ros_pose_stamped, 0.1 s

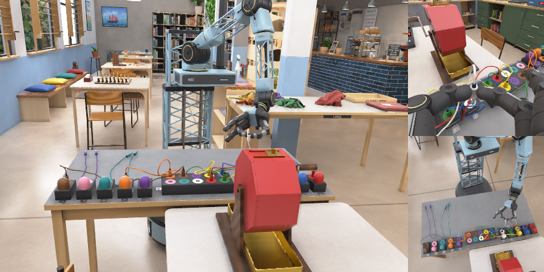R 812 28 208, 68 -60 -43, -67 -74 -4, 6, tips 0 -19 158, 30 94 176, 0 11 159, -30 94 176. Base. Camera 1984 -549 614, -91 29 -31, 30 95 4
pose: {position: {x: 0.8120, y: 0.0284, z: 0.2083}, orientation: {x: 0.783, y: -0.315, z: 0.506, w: 0.176}}
gripper: {position: 0.0060}
thumb: {thumb_x: 0.0000, thumb_y: -0.0187, thumb_z: 0.1583}
index: {index_x: 0.0303, index_y: 0.0945, index_z: 0.1763}
middle: {middle_x: 0.0000, middle_y: 0.0106, middle_z: 0.1594}
ring: {ring_x: -0.0303, ring_y: 0.0942, ring_z: 0.1759}
base: {forward: 0.0000, left: 0.0000, turn_left: 0.000}

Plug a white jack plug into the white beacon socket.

pose: {position: {x: 0.8313, y: 0.0201, z: 0.2027}, orientation: {x: 0.735, y: -0.368, z: 0.520, w: 0.231}}
gripper: {position: 0.0000}
thumb: {thumb_x: 0.0000, thumb_y: -0.0128, thumb_z: 0.1552}
index: {index_x: 0.0303, index_y: 0.0950, index_z: 0.1759}
middle: {middle_x: 0.0000, middle_y: 0.0026, middle_z: 0.1544}
